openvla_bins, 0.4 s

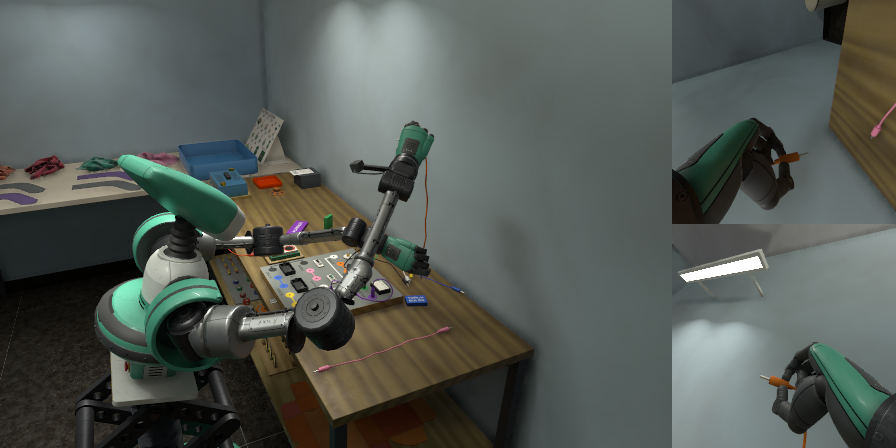R 192 -206 1210, 26 -11 96, 24 -95 -17, 1, tips 19 34 106, 19 55 108, 7 45 63, -10 43 55, -22 42 51. L 248 119 1314, 82 23 52, -43 -37 83, 0, tips 17 -35 105, 19 -55 107, 6 -43 63, -10 -41 57, -21 -40 52. Base. Camera 1667, 0 -91 -41

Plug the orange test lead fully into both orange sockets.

128 128 128 128 128 128 0 128 128 128 128 128 128 128 128 128 128 128 128 128 128 128 128 128 128 128 128 128 1 128 128 128 128 128 128 128 127 128 128 126 127 128 127 127 100 158 128
